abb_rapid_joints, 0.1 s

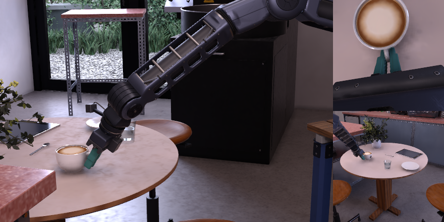R joints -72 67 8 58 -44 33 -117, 459 922 28, 39 37 -85, 69 -73 0, 8. Camera -961 1366 572, 87 -42 -26, -44 -90 -2
MoveAbsJ [-72.2,67.5,7.7,58.0,-44.0,33.5,-117.1], vmax, fine, tool0;
g_MoveTo 7.9;

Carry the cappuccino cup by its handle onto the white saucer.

MoveAbsJ [-72.2,67.2,7.6,58.3,-44.1,33.4,-117.1], vmax, fine, tool0;
g_MoveTo 0.0;
